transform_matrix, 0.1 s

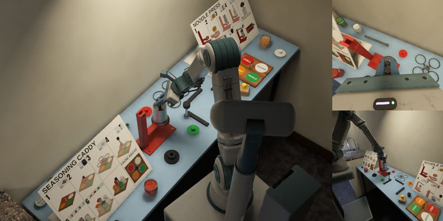R 548 -74 206, 48 42 -77, 66 -75 0, 13. Base. Camera -374 612 1586, 49 -38 -78, -64 -77 -3
matrix: 0.580 0.660 0.478 0.548 0.510 -0.751 0.419 -0.074 0.635 0.001 -0.772 0.206; gripper: 0.013
base: 0.000 0.000 0.000

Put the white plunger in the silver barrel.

matrix: 0.580 0.660 0.478 0.549 0.510 -0.751 0.418 -0.074 0.635 0.002 -0.772 0.203; gripper: 0.006
